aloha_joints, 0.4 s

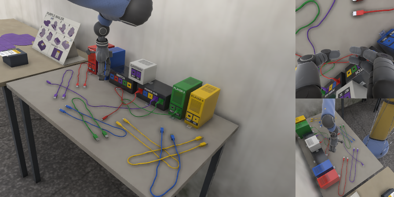R joints 46 65 -60 89 -76 -21 112, 684 -603 99, 5 -4 -100, 100 -8 5, 23, tips 0 -23 159, 15 22 160, -15 22 160. Torso joints 919. Base. Camera -518 -732 673, 86 -9 -50, -4 -99 11
[0.796, 1.134, -1.045, 1.561, -1.332, -0.363, 1.953, 0.15, 0.000, -0.023, 0.159, 0.015, 0.022, 0.160, -0.015, 0.022, 0.160, 0.919, 0.000, 0.000, 0.000]

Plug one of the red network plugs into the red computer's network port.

[0.962, 1.045, -1.237, 1.508, -1.334, -0.315, 2.588, 0.15, 0.000, -0.023, 0.159, 0.015, 0.021, 0.160, -0.015, 0.022, 0.160, 0.920, 0.000, 0.000, 0.000]
